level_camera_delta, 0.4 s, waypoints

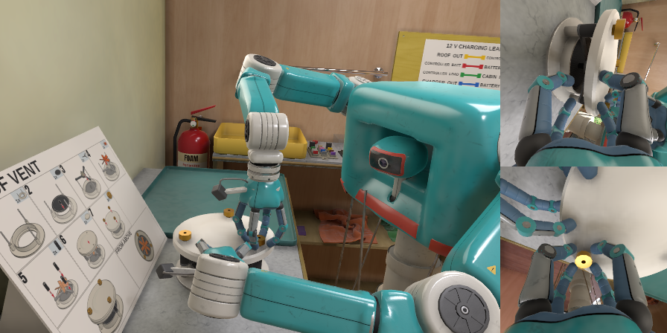R 39 351 678, 0 100 -1, 33 0 94, 32, tips 0 -23 123, 23 0 123, 0 23 123, -23 0 123. L -27 384 625, -2 43 90, -70 -65 29, 50, tips 0 36 123, 27 0 122, 0 -26 122, -40 0 123. Base. Camera 454, 2 29 96, 100 -6 0

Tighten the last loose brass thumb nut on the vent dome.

R498500500499398501500t500500500i499500500m500499500r500500500 L500509500498500499486t500494500i499500500m500502499r511500498 B501500500
